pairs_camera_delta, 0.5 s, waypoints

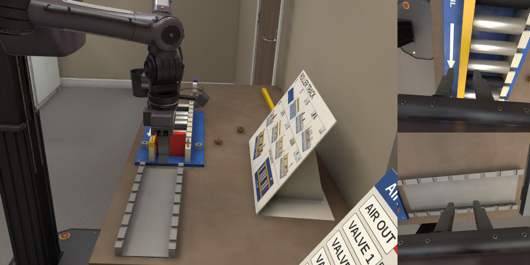R -81 51 911, -3 91 41, -1 41 -91, 33. L -137 -83 1332, -3 93 36, 100 3 0, 33. Base. Camera 573, 3 -91 -42

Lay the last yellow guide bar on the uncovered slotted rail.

R: position x=+2 y=+1 z=+1 rotation rx=-0.1 ry=-0.1 rz=+0.1 | L: position x=+2 y=+1 z=+1 rotation rx=+0.0 ry=+0.0 rz=+0.1 | base forward=+64 left=+8 turn_left=+0.1
